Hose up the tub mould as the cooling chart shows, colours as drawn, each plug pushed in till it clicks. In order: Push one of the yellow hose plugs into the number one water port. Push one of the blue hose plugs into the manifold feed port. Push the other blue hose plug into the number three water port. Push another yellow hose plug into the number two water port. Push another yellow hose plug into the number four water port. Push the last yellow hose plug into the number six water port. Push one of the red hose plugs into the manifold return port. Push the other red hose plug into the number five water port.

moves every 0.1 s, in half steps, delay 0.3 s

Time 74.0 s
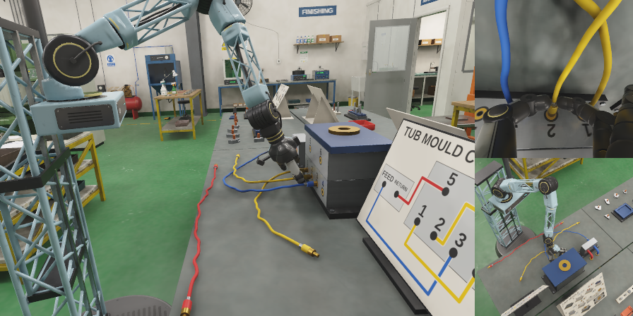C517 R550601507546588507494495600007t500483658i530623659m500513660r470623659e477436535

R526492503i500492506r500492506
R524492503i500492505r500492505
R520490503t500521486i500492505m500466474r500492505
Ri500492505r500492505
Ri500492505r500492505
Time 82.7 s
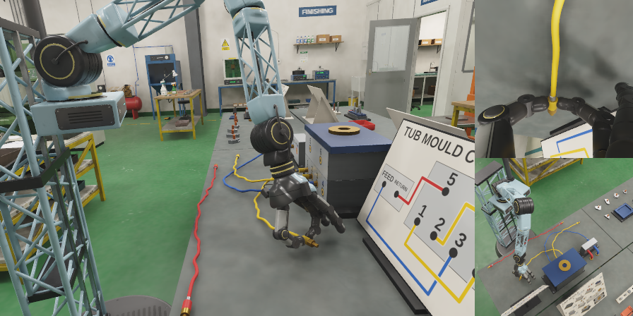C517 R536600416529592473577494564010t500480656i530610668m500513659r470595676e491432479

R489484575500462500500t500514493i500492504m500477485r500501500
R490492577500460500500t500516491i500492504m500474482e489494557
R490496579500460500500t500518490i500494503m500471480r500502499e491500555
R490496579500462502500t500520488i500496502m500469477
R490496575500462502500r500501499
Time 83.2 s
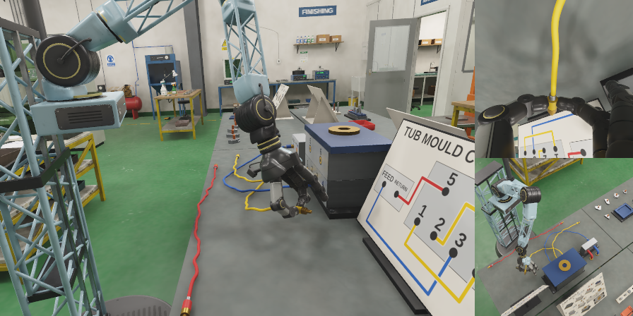C517 R533592433538591481555494583010t500480656i530599674m500513659r470592677e485426497

R490496577500460500500t500522487m500467476
R492498578502460502500
R498502578502462504500
R509510572502464506500
R523522567500464508500
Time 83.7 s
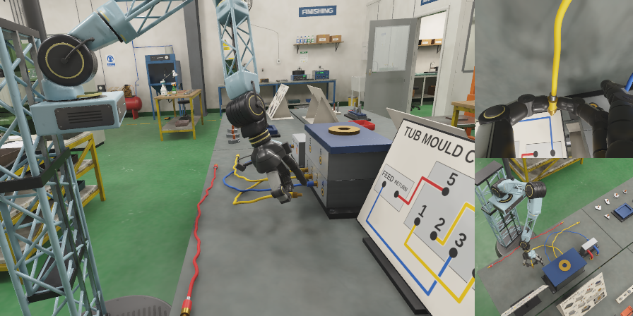C517 R531591454541591495522495597010t500481656i530595676m500514659r470594676e482424507

R540532550501474512500e515516479
R549540530501484514500
R545534510501492512500
R532522503500498508500
R518510501
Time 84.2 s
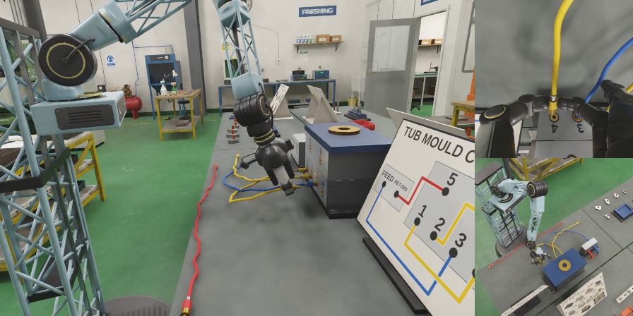C517 R536596471534594507494495600009t500481656i530595676m500514659r470594676e484427506

R506506500500500502500t500520488m500467477
Rt500517491i500495502m500471482r500496502
Rt500514493i500492503m500476486r500493503
R500500500t500512495i500493503m500480489r500494503
Rt500511495i500498501m500482490r500499500
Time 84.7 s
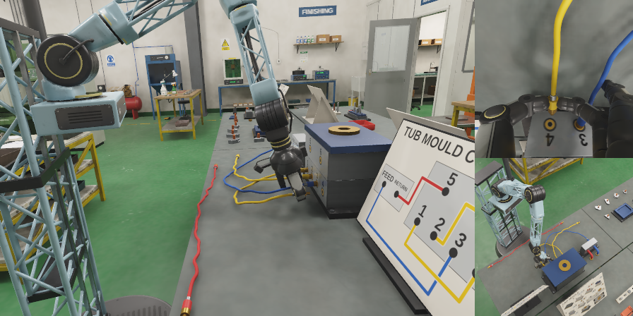C517 R542601472529595507491495599009t500481657i530595676m500514659r470594676e487429500

Ri500501499r500503499
Ri500503499r500505498
hold
R510496500
R522494499500502500500
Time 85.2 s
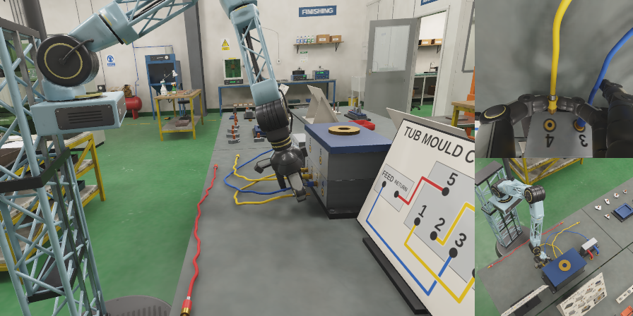C517 R542601472529595507491495599010t500480658i530593677m500513660r470592677e487429500

R528492499500502498500
R530492501
R528494503
R526498501
R518502499
R512502501
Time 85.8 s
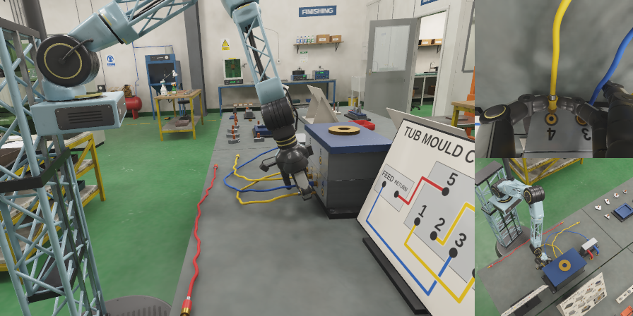C517 R548599472530595507492495600010t500480658i530594677m500513660r470593677e487429498

R510502502
R510502500
R508502500
R510500500
R512496499t500514493i500501499m500478487r500502499
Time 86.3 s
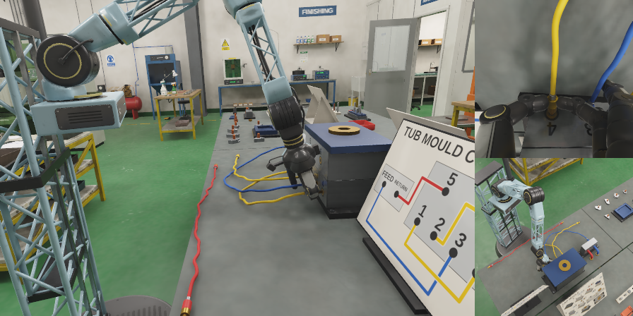C517 R552600472530595507492495600010t500480658i530594677m500513660r470593677e488431498

R514496501502498500500t500516491m500475484
R516496501t500518490m500472481
R516496501t500520488m500469477
R514496501500502498500t500521486m500466474r500501500
R514496501500502498500t500522485m500465472
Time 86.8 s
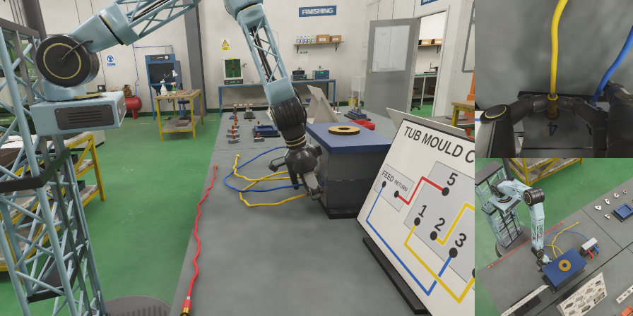C517 R553600472529595508490494599009t500481658i530594676m500513661r470594677e489432497

hold
hold
R506498502t500512493m500480488
R500498502t500499500m500499500r500500499
R498498502m500500501r500500499
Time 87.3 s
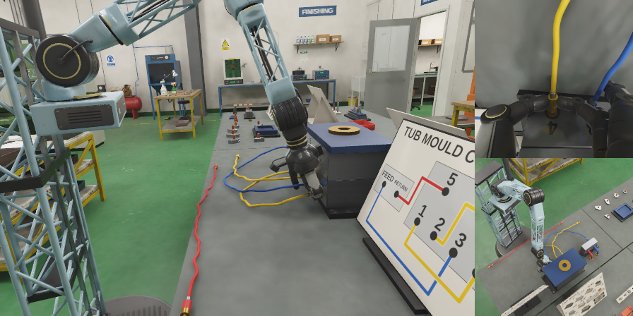C517 R554600472529595508489495599009t500481658i530595676m500513661r470594677e489432497

R496500502502504496500t500499500m500501500r500501500
R492504504502506492500t500499500r500500501e499502512
R488506503501506488500m500501499e500510534
R484506505501504484500t500495499i500502499m500505499r500501499e499520556
R484506503501504482500i500514492m500508499r500516491e497526568
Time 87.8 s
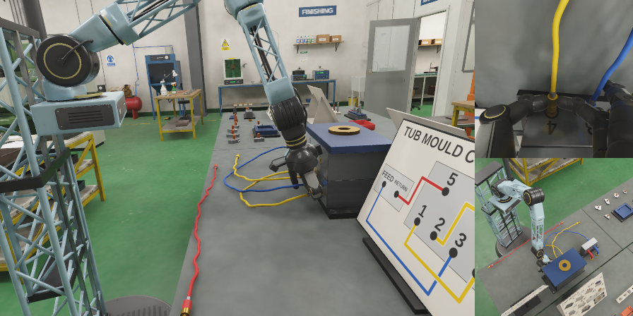C517 R553600472531595508490495599012t500479658i530595676m500515662r470594676e488431498

R482508503501504482500t500499499i500523487m500502499r500528482
R488504501499504484500t500502500i500527482m500494499r500528482
Rm500495500
Rm500495500
R502500498m500495500
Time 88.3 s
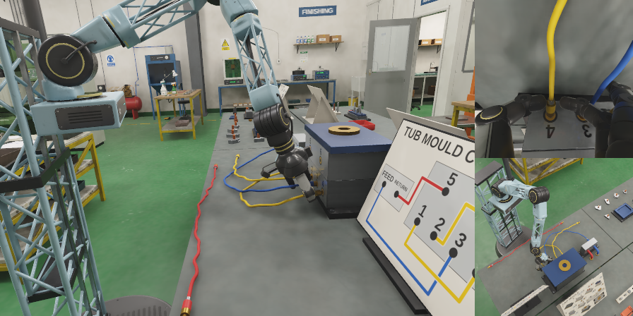C517 R549601473544589508493494600021t500476657i530611667m500520660r470613666e488437512

R504500500m500495500
Rm500495500
R504498500m500495500
R508494500t500508497i500498502m500490494r500498502
R514492499t500516492i500495504m500479484r500494505
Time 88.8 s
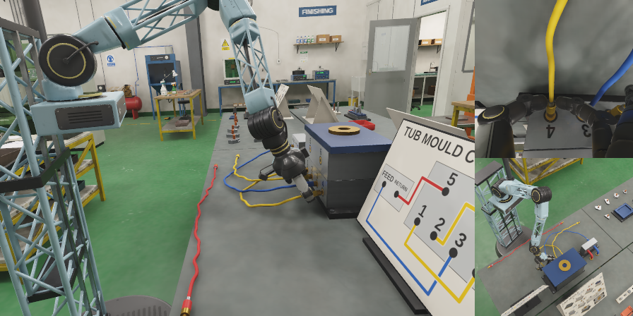C517 R550601473547588507494495600010t500477658i530625657m500511660r470624657e488438513

R518492499t500523486i500493506m500469473r500493506
R524492501i500492506r500492506
R526494501t500524485i500492506m500466472r500492506
R524492501t500523486i500492506m500466473r500492506
R522492501i500492505r500492505
